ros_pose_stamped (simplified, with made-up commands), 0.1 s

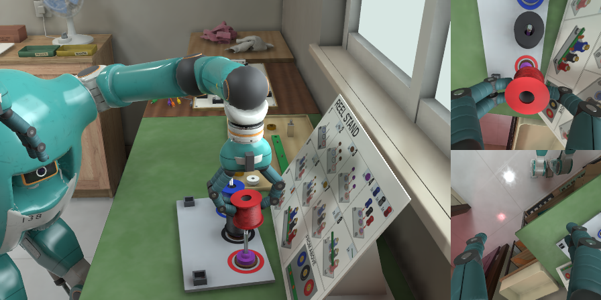R 379 -223 280, 0 0 -100, 0 100 0, 126, tips 0 -75 146, 12 74 147, -12 74 147. L 647 68 136, 0 0 -100, 76 66 0, 42, tips 0 33 133, 12 -26 132, -12 -26 132. Base. Camera 1009 -551 628, -49 74 -46, 84 54 -2
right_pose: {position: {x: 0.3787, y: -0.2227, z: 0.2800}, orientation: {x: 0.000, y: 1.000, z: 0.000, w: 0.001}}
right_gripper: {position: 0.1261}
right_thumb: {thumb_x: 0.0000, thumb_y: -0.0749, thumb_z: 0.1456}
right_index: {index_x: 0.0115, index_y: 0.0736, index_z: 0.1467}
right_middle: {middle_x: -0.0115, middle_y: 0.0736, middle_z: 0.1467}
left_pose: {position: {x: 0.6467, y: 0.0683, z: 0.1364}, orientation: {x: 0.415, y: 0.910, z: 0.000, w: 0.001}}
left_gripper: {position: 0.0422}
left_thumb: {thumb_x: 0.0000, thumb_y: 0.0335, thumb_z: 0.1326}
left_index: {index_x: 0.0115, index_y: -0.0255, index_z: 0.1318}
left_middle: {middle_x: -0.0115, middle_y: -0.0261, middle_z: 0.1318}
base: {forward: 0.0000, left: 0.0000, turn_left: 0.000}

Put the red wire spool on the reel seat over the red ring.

right_pose: {position: {x: 0.3786, y: -0.2227, z: 0.2800}, orientation: {x: 0.000, y: 1.000, z: 0.000, w: 0.001}}
left_pose: {position: {x: 0.6465, y: 0.0683, z: 0.1368}, orientation: {x: 0.415, y: 0.910, z: -0.001, w: 0.001}}
left_gripper: {position: 0.0272}
left_thumb: {thumb_x: 0.0000, thumb_y: 0.0234, thumb_z: 0.1288}
left_index: {index_x: 0.0115, index_y: -0.0177, index_z: 0.1292}
left_middle: {middle_x: -0.0115, middle_y: -0.0186, middle_z: 0.1298}
base: {forward: -0.0001, left: 0.0000, turn_left: 0.000}
